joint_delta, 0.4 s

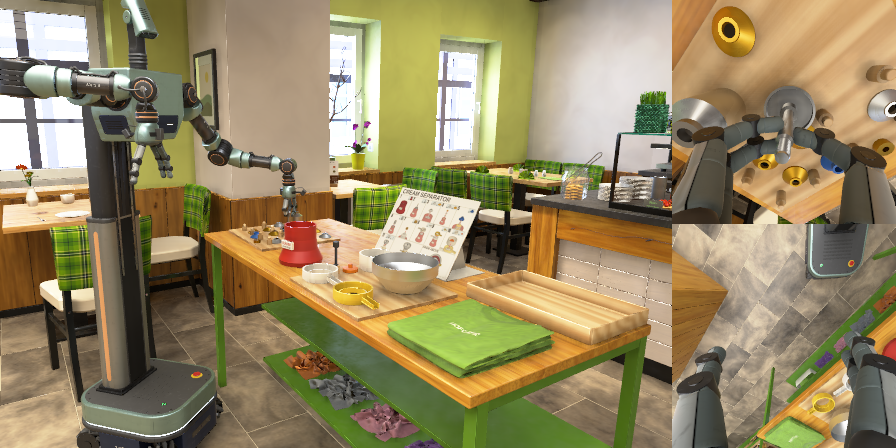R joints -3 93 119 91 -86 -61, 392 -430 388, 0 0 -100, 0 100 0, 126, tips 0 -75 146, 12 74 147, -12 74 147. L joints 5 40 75 40 -84 80, 427 514 93, 0 0 -100, 0 -100 0, 6, tips 0 16 129, 12 -8 131, -12 -5 129. Torso joints 881. Base. Camera 1304 -1661 562, -28 94 -21, 96 29 0

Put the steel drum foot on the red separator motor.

R497503498502504498500 L535469605466386568494t500492495i500510494m500504497 B500500500
